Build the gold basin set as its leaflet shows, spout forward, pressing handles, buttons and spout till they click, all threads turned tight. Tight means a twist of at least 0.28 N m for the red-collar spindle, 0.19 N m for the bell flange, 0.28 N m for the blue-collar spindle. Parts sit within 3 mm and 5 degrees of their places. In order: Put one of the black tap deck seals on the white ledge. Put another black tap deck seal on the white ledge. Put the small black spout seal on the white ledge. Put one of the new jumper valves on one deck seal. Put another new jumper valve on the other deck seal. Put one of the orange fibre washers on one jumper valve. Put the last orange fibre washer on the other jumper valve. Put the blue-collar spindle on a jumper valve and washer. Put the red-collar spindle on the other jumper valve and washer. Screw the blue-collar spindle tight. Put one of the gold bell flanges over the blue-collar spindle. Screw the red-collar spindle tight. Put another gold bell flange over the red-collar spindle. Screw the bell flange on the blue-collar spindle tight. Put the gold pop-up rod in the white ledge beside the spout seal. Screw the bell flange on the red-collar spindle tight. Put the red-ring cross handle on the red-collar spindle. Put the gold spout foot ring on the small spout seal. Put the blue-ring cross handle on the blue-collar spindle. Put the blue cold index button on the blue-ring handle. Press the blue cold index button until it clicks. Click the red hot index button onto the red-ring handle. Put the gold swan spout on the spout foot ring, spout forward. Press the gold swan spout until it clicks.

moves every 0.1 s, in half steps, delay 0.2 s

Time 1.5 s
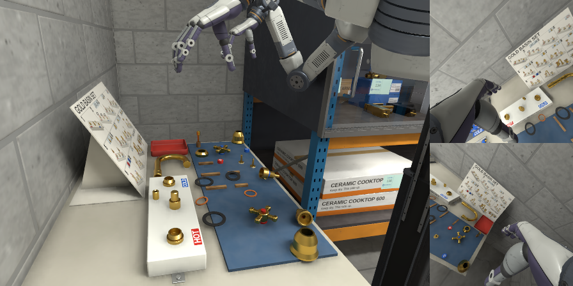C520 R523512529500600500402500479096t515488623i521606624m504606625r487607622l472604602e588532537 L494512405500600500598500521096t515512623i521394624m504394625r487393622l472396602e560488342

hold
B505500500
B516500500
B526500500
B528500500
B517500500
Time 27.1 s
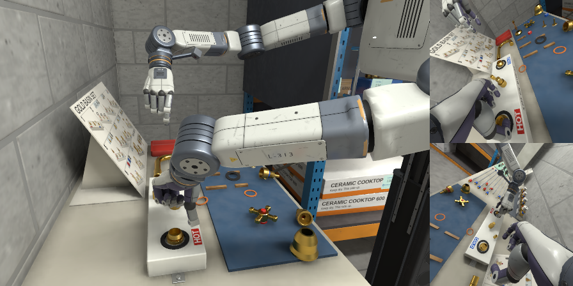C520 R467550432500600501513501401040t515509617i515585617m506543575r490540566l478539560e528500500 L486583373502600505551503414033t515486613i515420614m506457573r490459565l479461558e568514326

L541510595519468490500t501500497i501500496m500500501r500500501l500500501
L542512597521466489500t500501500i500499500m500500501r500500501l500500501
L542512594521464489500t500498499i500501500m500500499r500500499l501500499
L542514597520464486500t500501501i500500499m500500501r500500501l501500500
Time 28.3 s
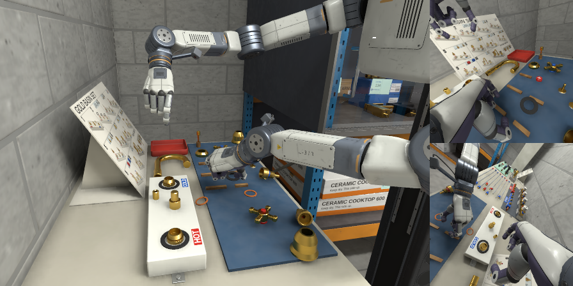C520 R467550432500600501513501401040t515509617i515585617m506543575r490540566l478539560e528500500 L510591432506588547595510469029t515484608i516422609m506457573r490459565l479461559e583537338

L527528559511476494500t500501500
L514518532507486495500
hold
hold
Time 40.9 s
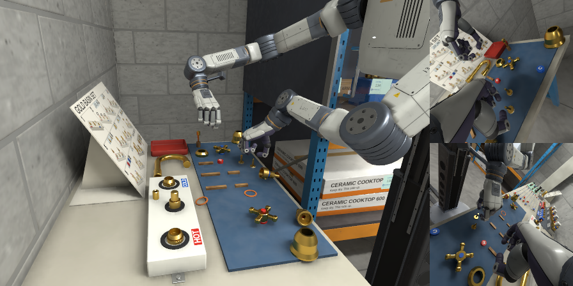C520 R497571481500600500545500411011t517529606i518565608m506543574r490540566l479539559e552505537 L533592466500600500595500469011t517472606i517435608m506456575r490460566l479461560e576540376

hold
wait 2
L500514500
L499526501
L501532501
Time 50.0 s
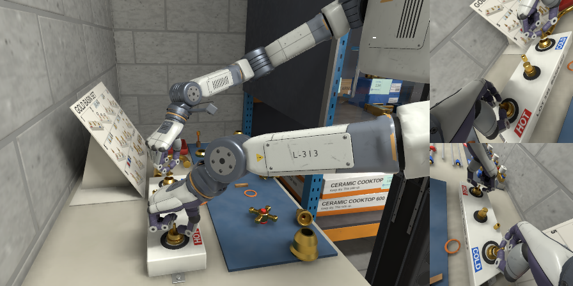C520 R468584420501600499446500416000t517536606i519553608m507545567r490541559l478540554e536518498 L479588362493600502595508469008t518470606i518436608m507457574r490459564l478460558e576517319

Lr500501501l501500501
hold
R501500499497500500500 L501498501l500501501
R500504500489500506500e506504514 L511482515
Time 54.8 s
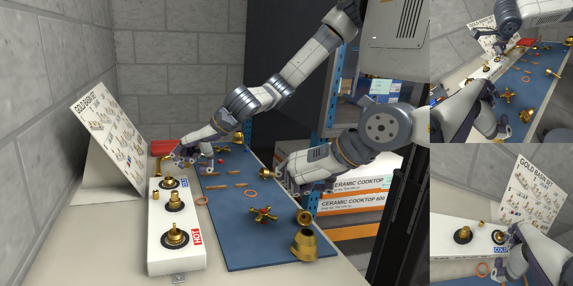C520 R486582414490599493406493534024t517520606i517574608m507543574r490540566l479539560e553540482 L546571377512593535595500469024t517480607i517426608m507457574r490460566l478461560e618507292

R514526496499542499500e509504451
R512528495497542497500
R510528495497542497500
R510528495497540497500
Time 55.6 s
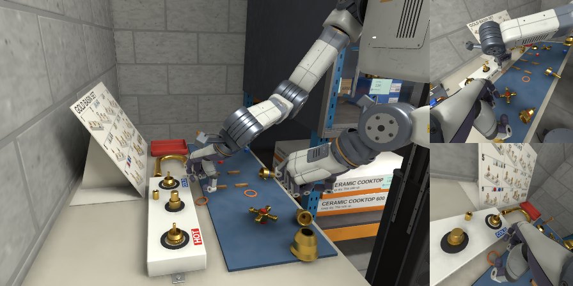C520 R490592413489599495437497578024t517520606i517574608m507543574r490540566l479539560e558542465 L546571377512593535595500469024t517480607i517426608m507457574r490460566l478461560e618507292

R503518500497536497500e481476467
R501516499497534497500e481474467
R503514500497534497500e483474468
R503512497499530499500e484474470
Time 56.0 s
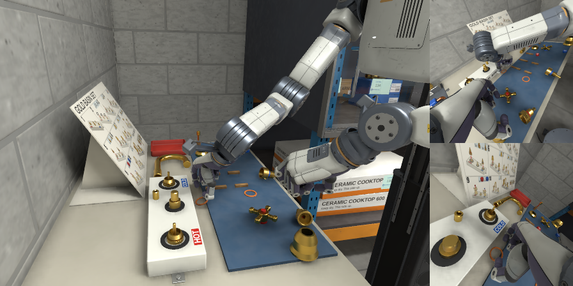C520 R491596412489599497459499591024t517520606i517574608m507543574r490540566l479539560e555537458 L546571377512593535595500469024t517480607i517426608m507457574r490460566l478461560e618507292

R501508501499520499500e488482481
Re495492490
hold
R500500500
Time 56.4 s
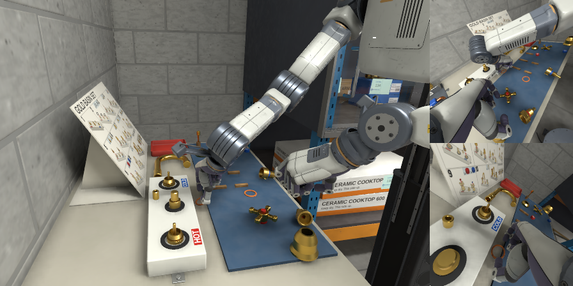C520 R492599412490599497477500597024t517520607i517574608m507543574r490540566l479539560e552533452 L546571377512593535595500469024t517480607i517426608m507457574r490460566l478461560e618507292

hold
R499504499
R501514499501500501500
R501520499e497494492
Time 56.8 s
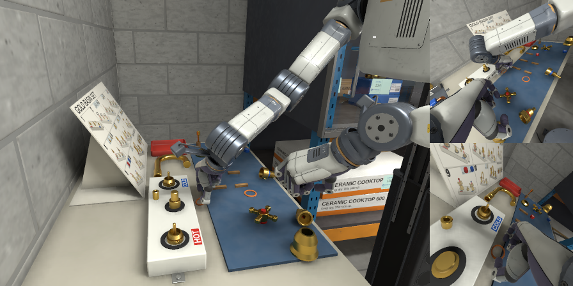C520 R492599412490599497478501598024t517520606i517574608m507543574r490540566l479539560e552532452 L546571377512593535595500469024t517480607i517426608m507457574r490460566l478461560e618507293

R501520499e493492493
R497514500t500505500i500495500e490492496
R500510500e494494497
R500506500i500495500e494494497
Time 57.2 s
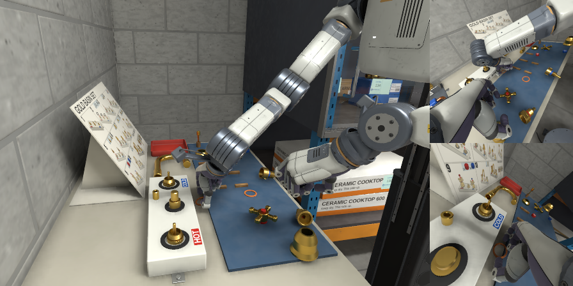C520 R492602412489599498478500598024t517520607i517574608m507543574r490540566l479539560e551531451 L546571377512593535595500469024t517480607i517426608m507457574r490460566l478461560e618507293

Rt501502500i501495500e494494500
Rt500499499i500498499
Rt500501499i500497499m500500498r500501498l500500498
Rm500500497r500500497
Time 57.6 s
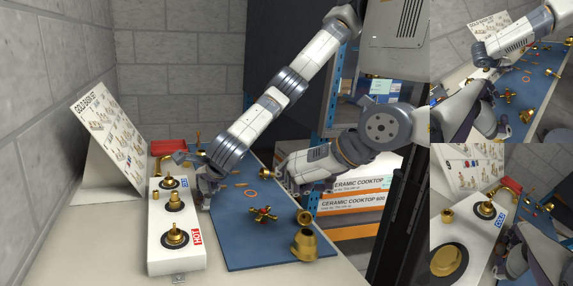C520 R492603412489599498478500598018t517524607i517569608m507543574r490540566l479539560e550530450 L546571377512593535595500469024t517480607i517426608m507457574r490460566l478461560e618507293

Rt500504499i500497499m500500497l500500497
Rm500500497r499500497
Rt500503499m500500497r500500497l500500498
Rt500502499m500500497r500501498l500501498
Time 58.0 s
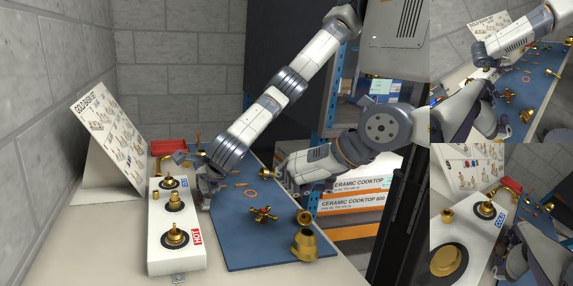C520 R492603412489599498478500598018t517523607i517569608m507543571r491540563l479539558e550530451 L546571377512593535595500469024t517480607i517426608m507457574r490460566l478461560e618507293

R500500500 L497502503
R500492500 L490514523
R500480500e488496513 L480526546
R499464501e479492524 L470540570
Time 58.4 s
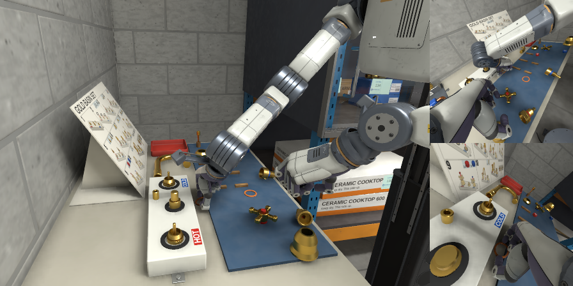C520 R492603412489599498478500598018t517523607i517569608m507544568r490541560l479540555e550530451 L546571377512593535595500469024t517480607i517426608m507457574r490460566l478461560e618507293

R495450503e472484534 L463546580
R483436507499494504500e463478545 L461550589
R468432512496488510500e456470555 L462550590
R450440520494482519500e460474563 L462550590
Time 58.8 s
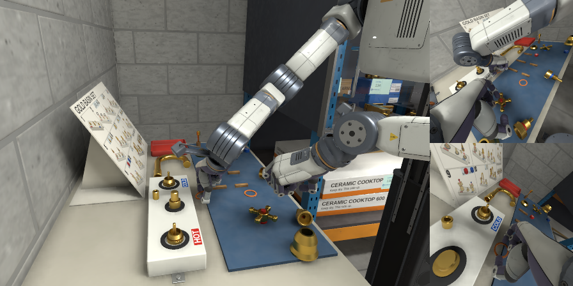C520 R491597412489599498478500598018t517524607i517569608m507543568r490541560l479540555e547529455 L541578389512593536595499469024t517480607i517426608m507457574r490460566l478461560e610518300

R438452525490478523500e468482565 L462550590
R429468528489476525500e479488565 L462548587
R428478527490476523500e483488558 L462548584
R437494522493480520500 L467542573
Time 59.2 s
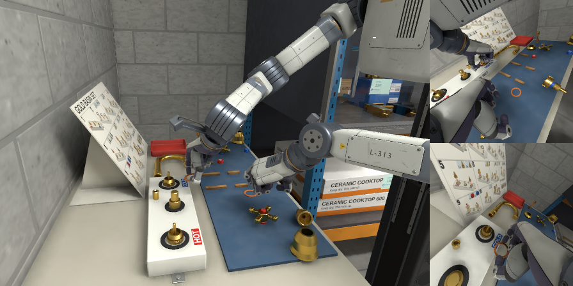C520 R482585415479597492467501595018t517524607i517569608m507543568r490541560l479540555e539524466 L533588406512593536595499469024t517480607i517426608m507457574r490460566l478461560e599531315

R453504517494486516500 L475534558
R474506509 L486518531
L495506512
hold
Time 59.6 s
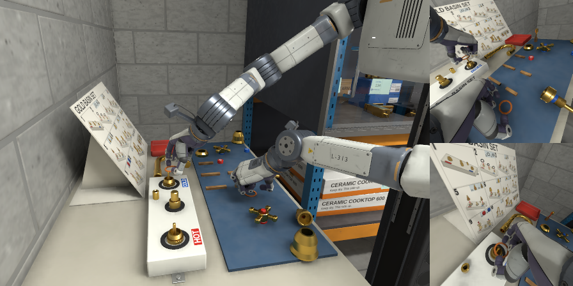C520 R469583419468593483455501589018t517524607i517569608m507543568r490541560l479540555e537523475 L526597421512593535595499469024t517480607i517426608m507457574r490460566l478461560e592539329

hold
hold
R499512501501500501500 L500512500
R500524500 L503522500
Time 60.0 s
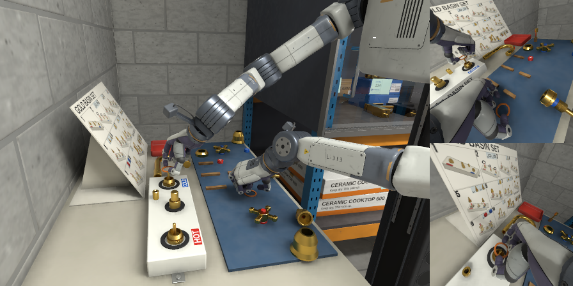C520 R468583419466592482454501589018t517524607i517569608m507543568r490541560l479540555e537523476 L526597422512593535595500469024t517480607i517426608m507457574r490460566l478461560e592539331

R501532499 L503524500
R501532499 L500518500t500495500i500505500
R500528500 L500512500
R500522500 L500510500i500505500
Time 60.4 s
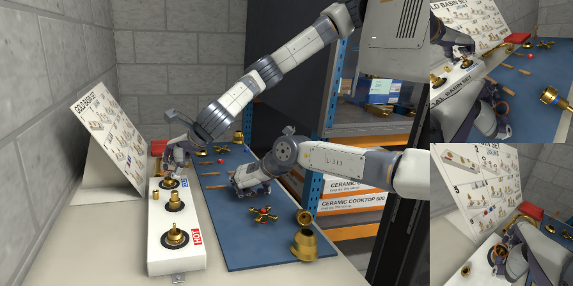C520 R468587419466592482454500589018t517524607i517569608m507543568r490541560l479540555e538524474 L526601422512593535595499469024t517480607i517426608m507457574r490460566l478461560e593540332

R500512500 Lt501498500i501505500
R500508500t500501499i501498499 Lt500501499i500501499
Rt500501500i500499500 Lt500499499i501503498m500500498r500500498l501499498
Rt500499500i500501500 Lm500500497r500500497l501500497
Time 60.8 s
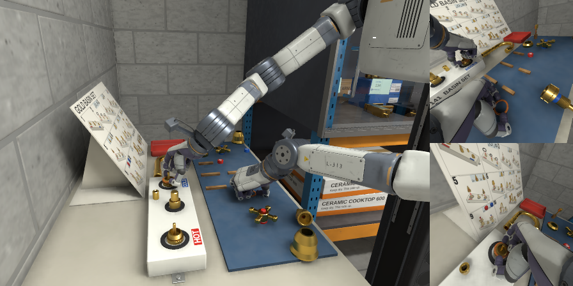C520 R468591419466592482454500589018t517524607i517569608m507543568r490541560l479540555e539525472 L526602422512593536595500469018t517477607i517431608m507457574r490460566l478461560e593541333

R500500500t499496500i499503500 Lt500497500m500500497
Rt499495500i499504500 Li500503500m500500497r500500497l500500497
Rt500497500i500504500m500500503r500500502l500500502
Rm500500504l500499503 Li500504499m500500497r500500497l500500498
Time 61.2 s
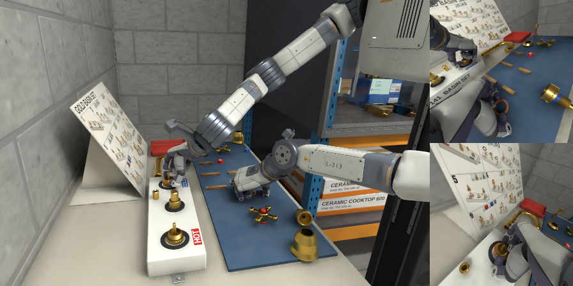C520 R468592419466592482454500589020t517522607i517570608m507543568r490541560l479540555e539526472 L526602422512593535595500469018t517477606i517431607m507457572r491460563l479461557e593541333

Rm500500505r499500503 Lm500500497r499499498l500499498
Rm500500504l501499503 L500504500
R500490500r500500502l500500502
R500480500r500500502
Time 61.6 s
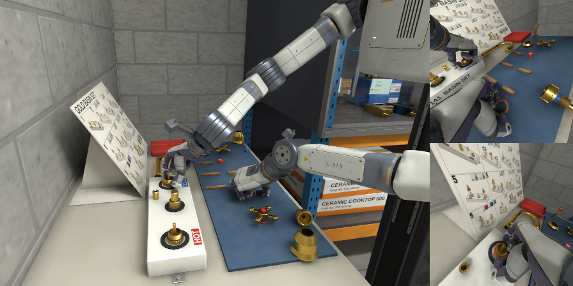C520 R468592419466592482454500589025t517519607i517574608m507543572r490541563l478539558e539526472 L526602422512593535595500469018t517477606i517431608m507456568r490459560l479460554e593541333

R497474500l500500501
R499478501
R499486501r500499501
hold
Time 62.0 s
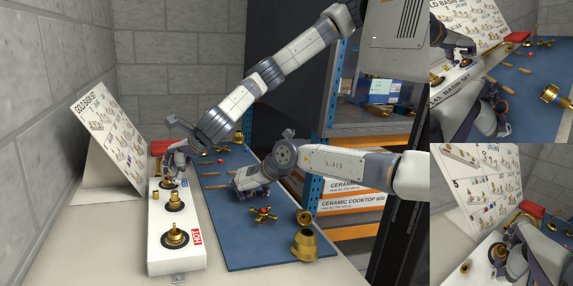C520 R468588419466592482454500589025t517519607i517574608m507543574r490541565l478539559e539525474 L526602422512593535595500469018t517477606i517431608m507456567r490459560l478460554e593541333

hold
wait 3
R499502499
hold
hold
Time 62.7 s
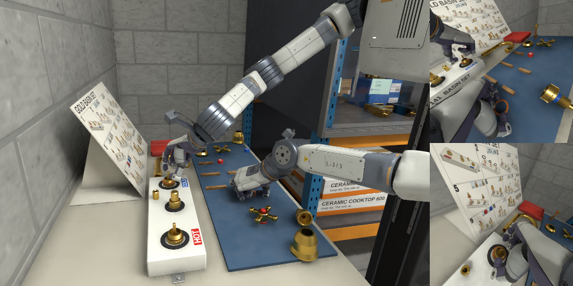C520 R468587419466592482454500589025t517519607i517574608m507543574r490540566l478539560e538524474 L526602422512593535595500469018t517477606i517431608m507456567r490459560l478460554e593541333

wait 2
Rt500499504i499503505
Rt501491513i498513514
Rt502480517i498524516
Rt499472512i500526509
Rt498478504
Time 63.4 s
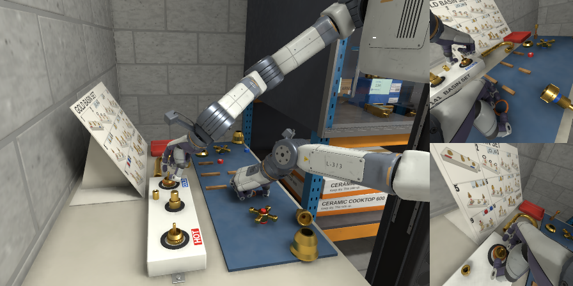C520 R468587419466592482454500589029t517517612i516579615m507543574r490540566l478539560e538524474 L526602422512593535595500469018t517477606i517431608m507456567r490459560l478460554e593541333

Rt497488499i501507499
hold
hold
Rt500499500
hold
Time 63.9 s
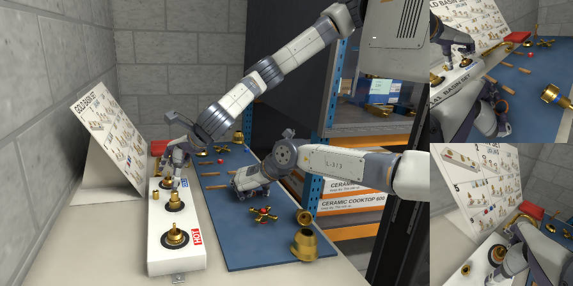C520 R468587419466592482454500589072t515488623i515606624m507543574r490540566l478539560e538524474 L526602422512593535595500469018t517477606i517431608m507456567r490459560l478460554e593541333

hold
R500500500501498501500t500501500i500497501
R503498505507488501500t500513502i500483502e495494517
R508498509511476502500t500514501 L500502500
R511494515514468502500t500513501i500487500 L500496500
